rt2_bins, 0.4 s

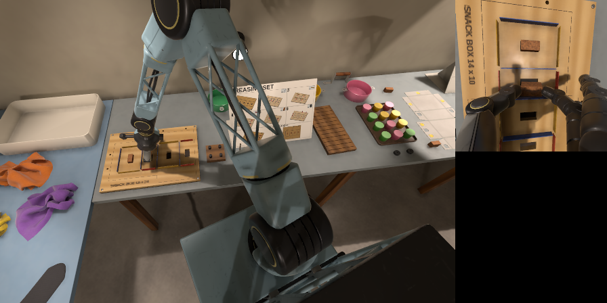R 676 264 70, 20 19 -96, 94 -33 13, 37, tips 0 -30 175, 30 100 175, 0 30 177, -30 100 175. Base. Head -25 56. Camera 4 173 923, 50 -23 -83, -42 -91 0

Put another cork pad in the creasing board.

0 128 129 118 128 128 128 217 128 128 128 128 128 128 128 128 128 128 128 128 128 128 128 128 128
